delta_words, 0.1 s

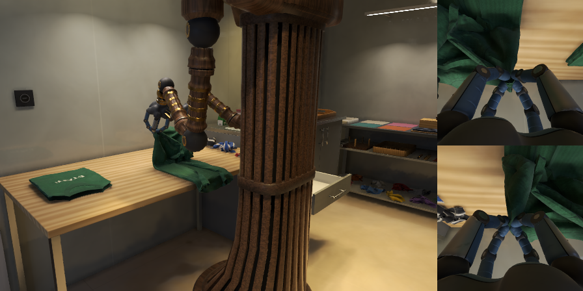R -215 322 1858, -33 89 32, -94 -32 -7, 5, tips 0 -14 174, 12 1 170, 2 10 172, -10 -3 172. L -362 302 1714, -32 89 32, -4 32 -95, 9, tips 0 15 174, 13 1 172, 1 -13 172, -13 1 172. Base. Camera 1319, 0 22 98, 100 0 0

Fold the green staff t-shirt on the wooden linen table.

R right 12 up 14 near 12 tipaway 1 tipleft 2 close 5t500521485i474499481m497470477r530503476 L right 13 up 13 near 13 tipaway 2 tipleft 2 close 9t500480486i472499478m500529478r530499477 B500500500
